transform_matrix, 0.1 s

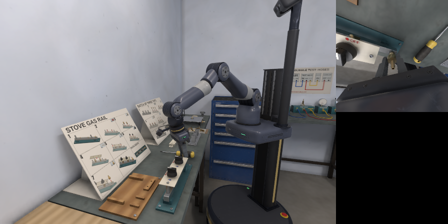R 613 160 82, -25 0 -97, 0 -100 0, 25. Base. Camera 951 833 438, -35 -91 -20, -93 36 -2
matrix: 0.968 -0.005 -0.250 0.613 -0.005 -1.000 0.002 0.160 -0.250 -0.001 -0.968 0.082; gripper: 0.025
base: 0.000 0.000 0.000

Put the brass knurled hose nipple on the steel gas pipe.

matrix: 0.968 -0.005 -0.250 0.613 -0.005 -1.000 0.002 0.161 -0.250 -0.001 -0.968 0.075; gripper: 0.000
